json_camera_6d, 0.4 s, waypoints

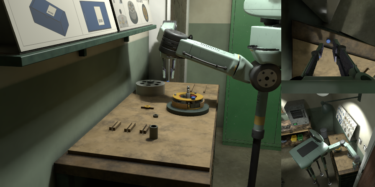R 145 -100 1607, 0 95 32, 100 -1 3, 28. Camera 1244, -1 -96 -27
{"arm": {"position": [0.145, -0.100, 1.607], "rotation": [-0.030, -0.319, 0.947, 1.000, -0.007, 0.030], "gripper": 0.028}}

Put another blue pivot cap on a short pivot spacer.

{"arm": {"position": [0.145, -0.073, 1.618], "rotation": [-0.043, -0.249, 0.967, 0.999, -0.021, 0.039], "gripper": 0.028}}
